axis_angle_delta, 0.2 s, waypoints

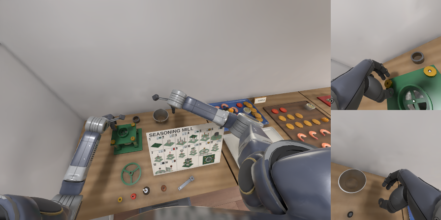R 523 -139 223, 0 0 -100, 93 -37 0, 32, tips 15 23 124, 24 70 125, 6 70 126, -10 40 66, -21 39 59. L 512 250 141, 1 -1 -100, -97 -24 -1, 31, tips 15 -24 125, 24 -70 126, 6 -69 125, -10 -41 66, -22 -40 59. Base. Camera 107 -13 762, 61 -10 -79, -17 -99 0

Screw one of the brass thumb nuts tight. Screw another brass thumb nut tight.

right position: 0.0 0.1 0.0; rotation: -0.82 -0.57 0.02 0.1; gripper: 3.1; thumb: -0.1 0.0 0.0; index: 0.0 0.1 0.0; middle: 0.0 0.0 0.0; ring: 0.0 0.0 0.0; little: 0.0 0.0 0.0
left position: -0.1 0.1 -0.2; rotation: 0.00 0.01 1.00 46.1; gripper: 3.1; thumb: 0.0 -0.1 0.0; index: 0.0 0.0 0.0; middle: 0.0 0.0 0.0; little: 0.0 0.0 0.0
base: -0.1 0.1 0.0
